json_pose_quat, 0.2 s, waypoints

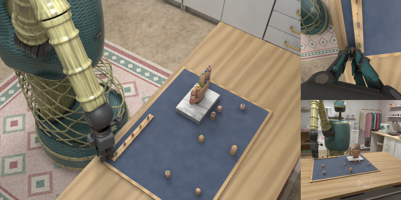R 494 -465 37, -1 -2 -100, 82 -57 0, 16. Camera 912 -982 1168, -26 56 -79, 90 43 1
{"arm": {"position": [0.494, -0.465, 0.037], "rotation": [0.006, 0.885, 0.465, -0.008], "gripper": 0.016}}

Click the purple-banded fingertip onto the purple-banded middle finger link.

{"arm": {"position": [0.494, -0.466, 0.044], "gripper": 0.000}}
